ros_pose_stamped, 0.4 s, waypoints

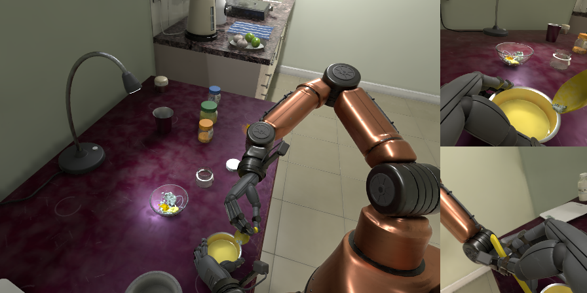R 360 -117 185, -30 88 -38, 94 34 5, 0, tips 14 33 104, 18 47 106, 5 44 105, -10 42 102. L 406 -147 34, -38 -72 -57, -88 47 0, 81, tips 13 11 103, 19 -90 104, 4 -84 106, -10 -81 102. Camera 480 164 634, -10 -76 -65, -99 7 8
right_pose: {position: {x: 0.3600, y: -0.1165, z: 0.1849}, orientation: {x: -0.466, y: -0.687, z: -0.336, w: 0.444}}
right_gripper: {position: 0.0000}
right_thumb: {thumb_x: 0.0137, thumb_y: 0.0331, thumb_z: 0.1041}
right_index: {index_x: 0.0181, index_y: 0.0466, index_z: 0.1057}
right_middle: {middle_x: 0.0045, middle_y: 0.0442, middle_z: 0.1052}
right_ring: {ring_x: -0.0103, ring_y: 0.0418, ring_z: 0.1022}
left_pose: {position: {x: 0.4065, y: -0.1470, z: 0.0336}, orientation: {x: 0.459, y: -0.759, z: 0.237, w: 0.396}}
left_gripper: {position: 0.0806}
left_thumb: {thumb_x: 0.0135, thumb_y: 0.0109, thumb_z: 0.1028}
left_index: {index_x: 0.0190, index_y: -0.0904, index_z: 0.1038}
left_middle: {middle_x: 0.0043, middle_y: -0.0842, middle_z: 0.1059}
left_ring: {ring_x: -0.0104, ring_y: -0.0815, ring_z: 0.1022}

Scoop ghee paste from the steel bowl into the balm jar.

right_pose: {position: {x: 0.3605, y: -0.1156, z: 0.1838}, orientation: {x: -0.466, y: -0.688, z: -0.336, w: 0.444}}
right_thumb: {thumb_x: 0.0127, thumb_y: 0.0611, thumb_z: 0.0891}
right_index: {index_x: 0.0161, index_y: 0.0273, index_z: 0.0964}
right_middle: {middle_x: 0.0037, middle_y: 0.0358, middle_z: 0.1012}
right_ring: {ring_x: -0.0096, ring_y: 0.0387, ring_z: 0.1005}
left_pose: {position: {x: 0.4067, y: -0.1470, z: 0.0315}, orientation: {x: 0.460, y: -0.759, z: 0.234, w: 0.396}}
left_gripper: {position: 0.0702}
left_thumb: {thumb_x: 0.0121, thumb_y: 0.0004, thumb_z: 0.1048}
left_index: {index_x: 0.0153, index_y: -0.0762, index_z: 0.1075}
left_middle: {middle_x: 0.0050, middle_y: -0.0800, middle_z: 0.1060}
left_ring: {ring_x: -0.0101, ring_y: -0.0818, ring_z: 0.1030}
